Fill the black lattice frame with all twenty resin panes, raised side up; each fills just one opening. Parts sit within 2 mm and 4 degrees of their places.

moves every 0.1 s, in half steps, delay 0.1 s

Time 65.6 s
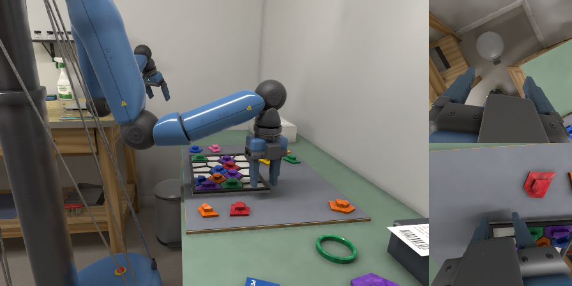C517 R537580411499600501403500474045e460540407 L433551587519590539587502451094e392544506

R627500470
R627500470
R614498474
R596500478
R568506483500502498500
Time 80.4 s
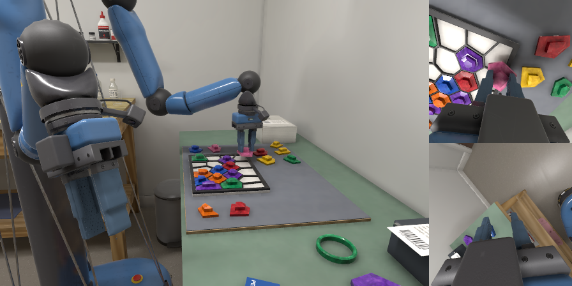C517 R469551321529590468417540538039e408544388 L528578473500600501593500536029e453539490

L488504465500464500500
L491510479500478500500
L497518490
L500522498
L500514500
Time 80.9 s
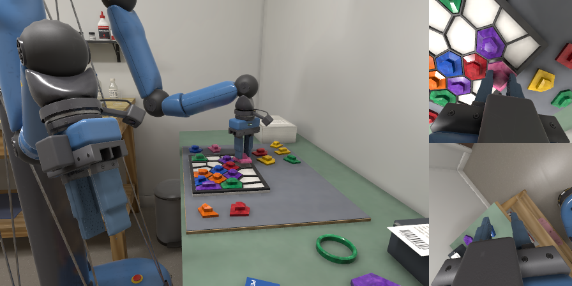C517 R469551321529590468417540538039e408544388 L526581466500600501581500558029e451539488

hold
L500500500500498500500
hold
L500498500
hold
hold
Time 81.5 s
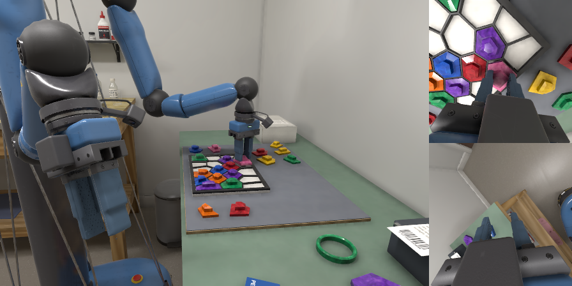C517 R469551321529590468417540538039e408544388 L526582466500600501581500559029e451539488

L500502500500502500500
L500504500
L500508500500502500500
L500510500
L500508500
L500506500500500500510
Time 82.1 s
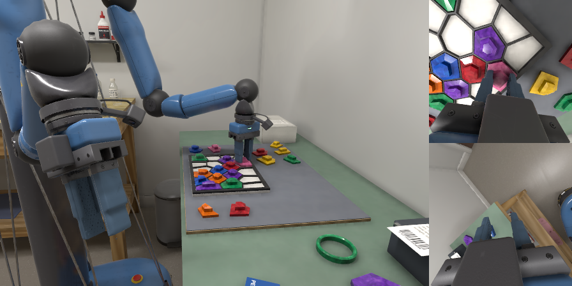C517 R469551321529590468417540538039e408544388 L526584466500600501582500557029e450539488

L500506500
hold
hold
hold
hold
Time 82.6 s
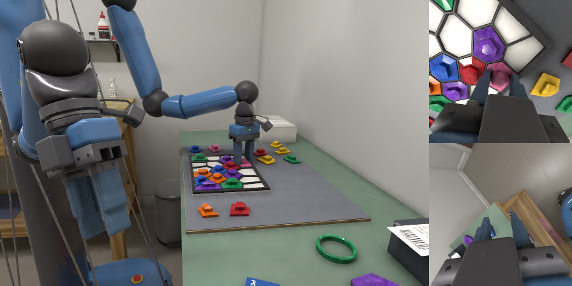C517 R469551321529590468417540538039e408544388 L526585466500600501582500557039e450539488

hold
hold
L500484500
L502470500500500500507
L511472507
L526482515500502500500
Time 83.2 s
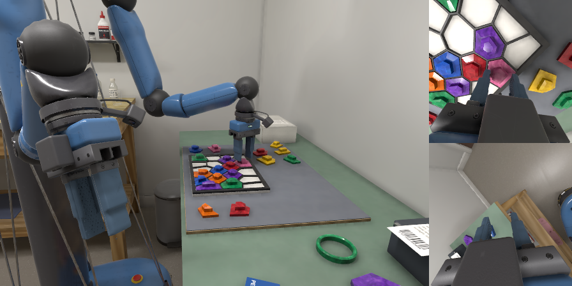C517 R469551321529590468417540538039e408544388 L526581466500600501582500557039e451539488

L550492528500506500500
L571498540500508500500
L582498544500508500500
L578500543500508500500
L556506531500506498500
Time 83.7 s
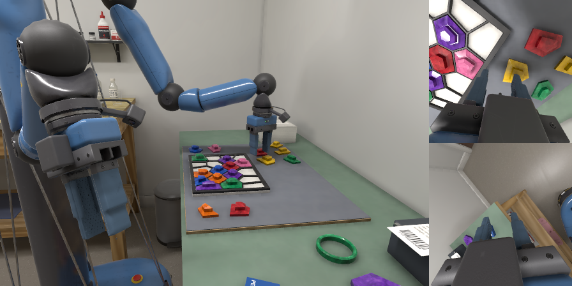C517 R469551321529590468417540538039e408544388 L543580475499600500585500552046e464534488

L535512520500504498500
L515508508
hold
hold
hold
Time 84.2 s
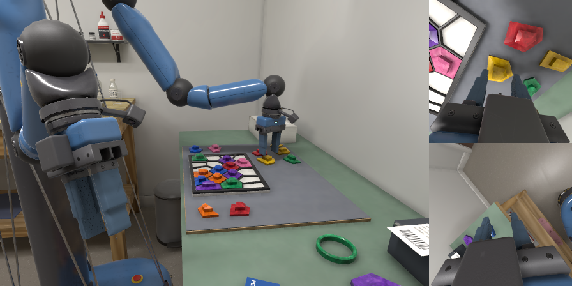C517 R469551321529590468417540538039e408544388 L550581479500600500586500550046e471530489

L500514500
L500524500500498500500
L498524500
L498518500500500500460
L500510500500500500460
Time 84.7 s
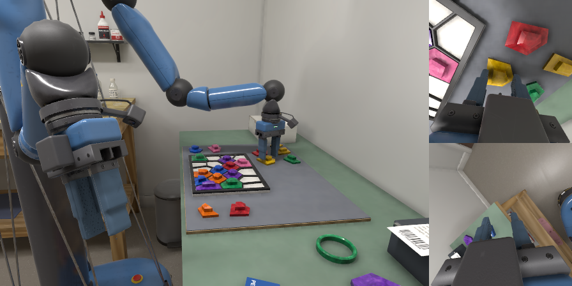C517 R469551321529590468417540538039e408544388 L549586479500600500586500551046e470530489

L500502500500500500460
L500500500500500500460
hold
hold
L500498500
L500490500
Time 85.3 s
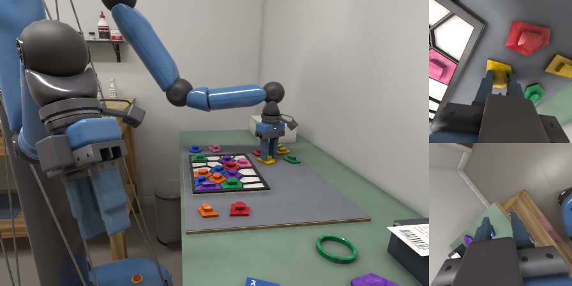C517 R469551321529590468417540538039e408544388 L550587479500600500586500551029e470530489

L500478500500504500500
L495468495500518500500
L491464489500536500500
L486470484500558500500
L483480480500576500500
